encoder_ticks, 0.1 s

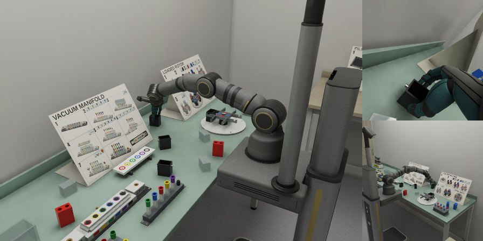R joints 3 67 -4 47 -37 49 97, 685 -136 848, 20 5 -98, 24 -97 0, 43, tips 12 11 104, 20 67 105, 6 67 105. Torso joints 532. Base. Camera -200 1023 1523, 48 -76 -43, -85 -52 -1
2081,2811,1997,2581,1623,2611,3152,43,12,11,104,20,67,105,6,67,105,532,0,0,2048

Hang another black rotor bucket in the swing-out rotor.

2082,2813,1998,2578,1624,2611,3151,39,12,14,104,20,64,105,6,64,105,532,0,0,2048
